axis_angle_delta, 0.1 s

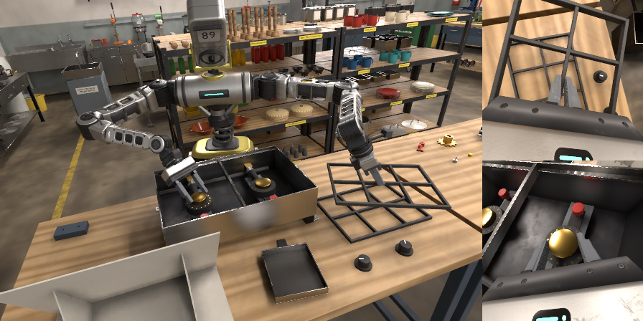R 458 -57 123, 48 54 -69, 75 -66 0, 54. L 470 527 146, 7 52 -85, 99 -14 0, 8. Base. Camera 1240 114 689, -87 -2 -50, 1 100 -6

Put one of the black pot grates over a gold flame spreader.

right position: -0.1 0.0 -0.5; rotation: -0.51 0.78 -0.38 0.2; gripper: 4.4
left position: 1.9 -1.3 3.8; rotation: 0.04 -0.02 -1.00 10.5; gripper: 0.0
base: 0.0 0.0 0.0
